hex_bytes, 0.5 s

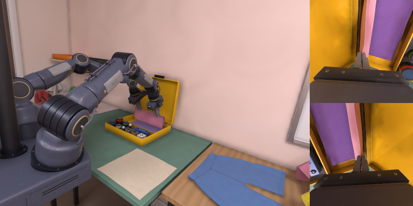R 50 388 1124, 25 91 34, 55 -42 72, 2. L -77 387 1222, 26 90 34, -55 43 -71, 2. Base. Camera 502, 2 27 96, 100 -8 0

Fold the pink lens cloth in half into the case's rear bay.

7F864A854800800800F818079B5850800800800F81800800800
